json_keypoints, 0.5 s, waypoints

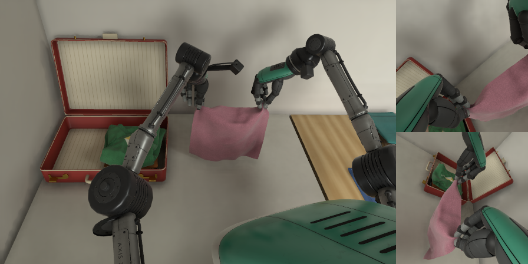R 691 -139 258, 1 0 -100, 47 88 1, 0, tips 17 42 124, 22 56 126, 4 53 125, -13 47 122, -28 49 109. L 710 51 258, 0 -1 -100, -98 20 0, 0, tips 14 -39 125, 22 -52 126, 6 -50 125, -13 -47 122, -28 -49 109. Base. Camera -8 182 769, 75 -14 -65, -15 -99 4
{"right": {"points": [690.2, -139.5, 377.6, 686.6, -147.9, 257.5, 696.0, -130.2, 257.7], "thumb": [16.6, 42.4, 124.4], "index": [22.5, 55.7, 126.3], "middle": [3.8, 53.5, 125.3], "ring": [-12.8, 46.8, 121.6], "little": [-27.5, 48.7, 109.2]}, "left": {"points": [710.0, 51.6, 378.0, 700.2, 52.8, 258.0, 719.8, 48.8, 258.0], "thumb": [14.2, -39.2, 124.7], "index": [21.7, -52.3, 126.3], "middle": [6.2, -49.7, 125.1], "ring": [-12.8, -47.1, 121.8], "little": [-27.6, -49.2, 108.7]}, "base": [0.0, 0.0, 0.000]}

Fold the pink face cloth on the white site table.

{"right": {"points": [686.2, -139.9, 372.1, 682.5, -148.3, 252.0, 692.0, -130.6, 252.1], "thumb": [20.1, 80.4, 102.7], "index": [18.9, 32.2, 114.9], "middle": [4.8, 41.9, 119.3], "little": [-27.0, 49.3, 109.2]}, "left": {"points": [705.9, 53.5, 371.5, 696.0, 54.9, 251.5, 715.6, 50.6, 251.5], "thumb": [20.6, -79.3, 102.7], "index": [18.6, -27.1, 113.9], "middle": [4.6, -38.4, 119.0], "ring": [-12.7, -47.8, 121.8], "little": [-27.6, -49.6, 109.2]}, "base": [0.1, 0.1, 0.000]}
